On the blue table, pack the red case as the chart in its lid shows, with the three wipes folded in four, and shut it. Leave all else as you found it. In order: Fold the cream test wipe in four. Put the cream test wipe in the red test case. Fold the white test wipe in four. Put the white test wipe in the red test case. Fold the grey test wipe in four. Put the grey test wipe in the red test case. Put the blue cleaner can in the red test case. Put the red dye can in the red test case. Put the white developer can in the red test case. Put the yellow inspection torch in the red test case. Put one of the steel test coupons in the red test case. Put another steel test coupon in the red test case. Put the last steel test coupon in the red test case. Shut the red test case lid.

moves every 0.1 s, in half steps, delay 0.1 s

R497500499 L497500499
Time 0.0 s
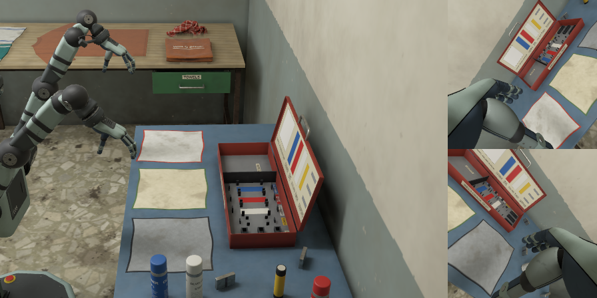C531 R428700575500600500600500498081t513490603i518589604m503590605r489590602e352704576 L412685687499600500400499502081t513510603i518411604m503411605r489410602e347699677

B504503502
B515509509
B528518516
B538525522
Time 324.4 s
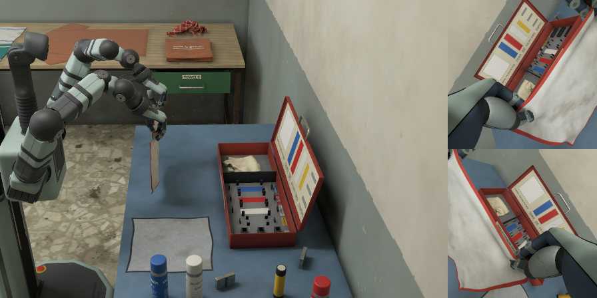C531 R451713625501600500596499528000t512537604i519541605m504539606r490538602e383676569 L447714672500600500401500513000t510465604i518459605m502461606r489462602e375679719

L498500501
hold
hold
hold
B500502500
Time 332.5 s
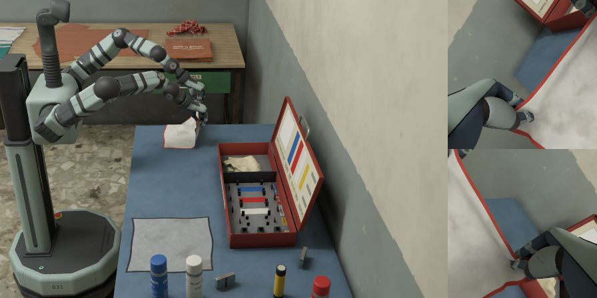C531 R483756725514599501596486525000t512537604i519541605m504539606r490538602e402696673 L480756772514599501401514510000t510465604i518459605m502461606r489462602e392698812

R510498484 L509498487502500499500
R510498484 L509498487
R510498484 L509500487
R513498485500500500500 L511500486
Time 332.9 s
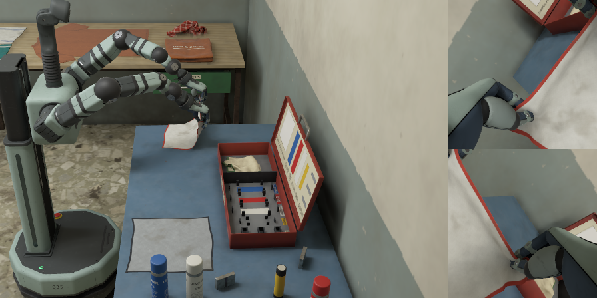C531 R486755723514599501596486525000t512537604i519541605m504539606r490538602e402697672 L482756769514599501401514510000t510465604i518459605m502461606r489462602e393699808

R513498485 L512498488
R511498486 L512498488
R509498487 L510498489
R508498488e508512498 L507498490
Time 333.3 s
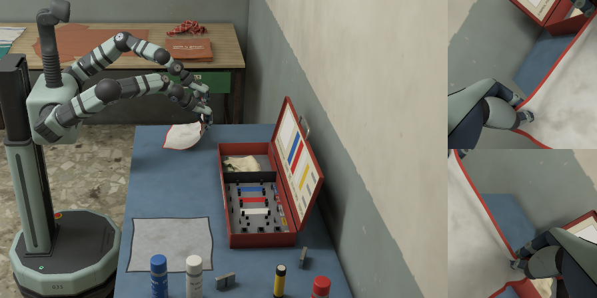C531 R489755720514599501596486525000t512537604i519541605m504539606r490538602e403698672 L485756766514599501401514510000t510465604i518459605m502461606r489462602e395700804

Re508510498
R499498498
hold
hold
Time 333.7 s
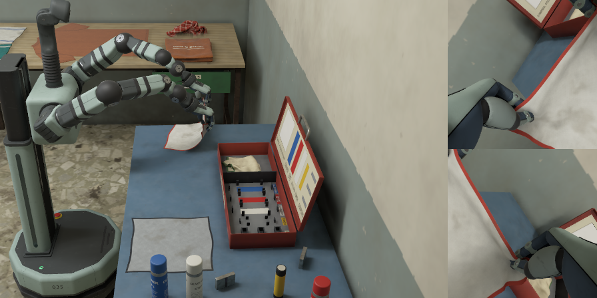C531 R490755718514599501596486525000t512537604i519541605m504539606r490538602e404699671 L486756765514599501401514510000t510465604i518459605m502461606r489462602e396700802

hold
L498498501
hold
R504498498 L500498500500498500500
R509498496500498500500 L503498497500496500500
R515498493500496500500 L506500495500496500500
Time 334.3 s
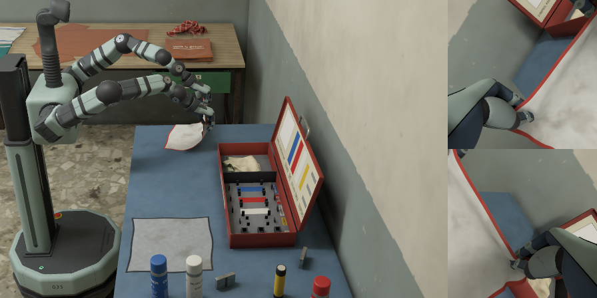C531 R491755718514599501596486525000t512537604i519541605m504539606r490538602e404699671 L487756764514599501401514509000t510465604i518459605m502461606r489462602e396700802

R515498491500496500500 L507500492500496500500
R517498490500496500500 L507498492500496500500
R520498491499494498500 L507498492500496500500
R518498492 L507498492500496500500
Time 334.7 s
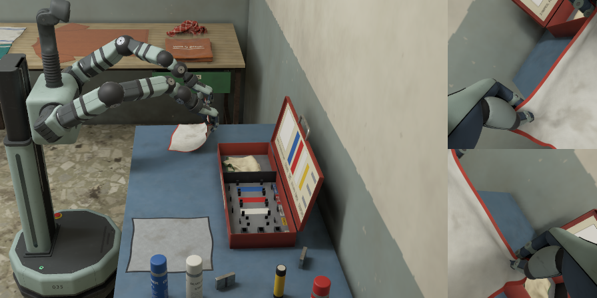C531 R495755716513599502595487528000t512537604i519541605m504539606r490538602e405701672 L489756762514599502401514506000t510465604i518459605m502461606r489462602e398701798

R516500492500496500500 L508498494500496500500
R515500493500496500500 L506498495500496500500
R513498494 L503500497
R506498495500498500500 L500500500
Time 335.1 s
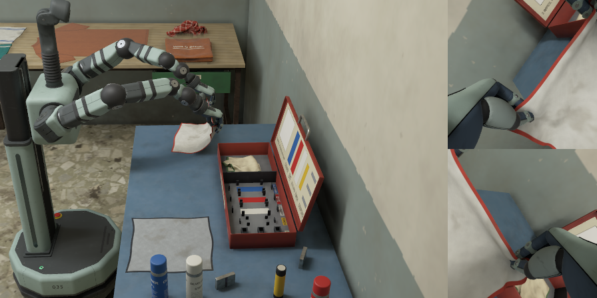C531 R499755715513599502594487531000t512537604i519541605m504539606r490538602e407703674 L491756760513599502401513503000t510465604i518459605m502461606r489462602e399703793

R499498498
hold
hold
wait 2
R498498505 L495498509
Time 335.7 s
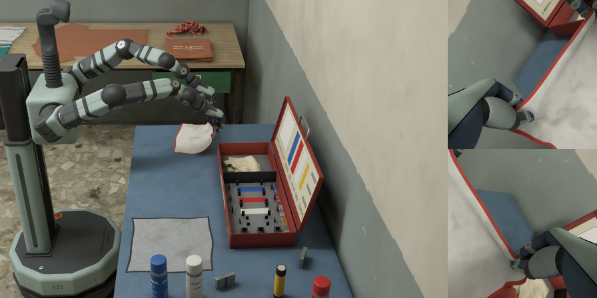C531 R500755714513599502594487532000t512537604i519541605m504539606r490538602e407704674 L491756760513599502401513503000t510465604i518459605m502461606r489462602e399703792

R498498510 L495498513
R498498514 L494496516
R496498515 L493496519e503506516
R497500517 L493498519
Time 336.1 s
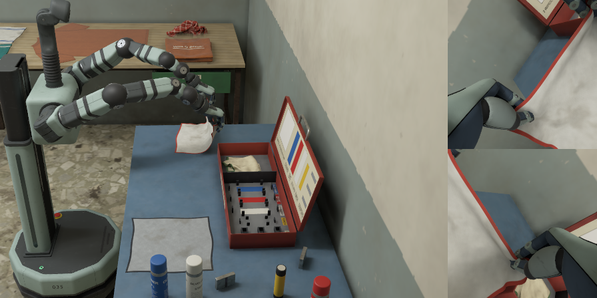C531 R500755717513599502594487532000t512537604i519541605m504539606r490538602e408704676 L491756762514599502401513503000t510465604i518459605m502461606r489462602e399703794

R497500517 L493500519
R496498515 L492498517
R497496512 L493496514
L495496509
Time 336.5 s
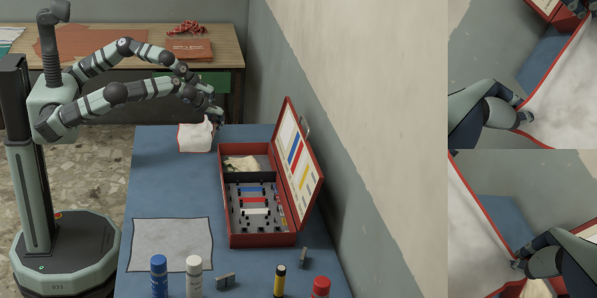C531 R500755720513599502594487532000t512537604i519541605m504539606r490538602e408704678 L490756766513599502401513503000t510465604i518459605m502461606r489462602e398703798

hold
hold
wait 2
R497498503499502498500 L506498508
R496500506499504498500 L512498512499502498500
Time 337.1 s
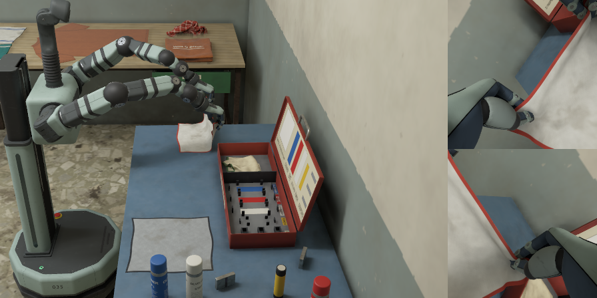C531 R500755721513599502594487532000t512537604i519541605m504539606r490538602e408704679 L490756766513599502401513503000t510465604i518459605m502461606r489462602e398703799

R495500509500504500500 L515498513501504497500
R496498511502504499500 L516498515502506499500
R496498511502506499500 L513500514500506500500
R495500509499506498500 L510500511499506498500
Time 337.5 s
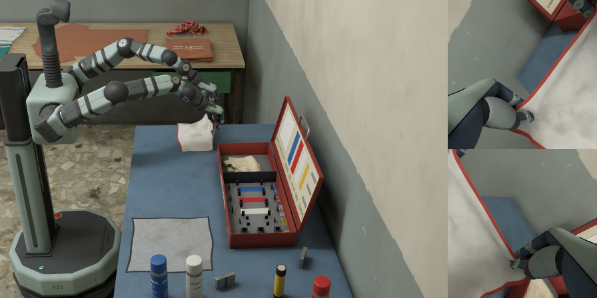C531 R500755722514599502595486529000t512537604i519541605m504539606r490538602e408704680 L494756769514599502401514506000t510465604i518459605m502461606r489462602e399704798

R496498506500504496500 L504498509500504496500
R492496502501504493500 L497496503499502494500
R488496499500502491500 L491496500500502491500
R484496499500500491500 L489496501501502488500
